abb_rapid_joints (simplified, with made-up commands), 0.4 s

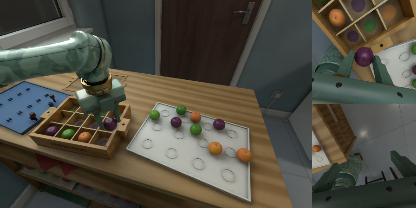R joints 136 52 -99 76 -131 143 149, 542 -384 303, 0 0 -100, 0 -100 0, 110. L joints 100 71 -79 129 134 -119 -22, 412 298 118, 0 0 -100, 86 -51 0, 40. Torso joints 216. Base. Head 26 41. Camera 197 37 457, 68 33 -66, 44 -90 0
T_ROB_R: MoveAbsJ [136.2,52.5,-99.4,76.2,-130.9,143.3,148.5], v10, fine, tool0;
T_ROB_R: g_MoveTo 110.0;
T_ROB_L: MoveAbsJ [100.3,70.5,-78.9,128.7,134.4,-119.1,-22.1], v10, fine, tool0;
T_ROB_L: g_MoveTo 39.8;
Set_torso [215.7];
Set_base [0.0,0.0,0.0];
Set_head [26.1,41.1];

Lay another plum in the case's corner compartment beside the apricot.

T_ROB_R: MoveAbsJ [136.2,52.5,-99.4,76.3,-130.9,143.3,148.5], v10, fine, tool0;
T_ROB_L: MoveAbsJ [96.2,79.4,-78.3,132.9,130.6,-115.5,-28.9], v150, fine, tool0;
T_ROB_L: g_MoveTo 38.3;
Set_base [0.0,-0.1,0.0];
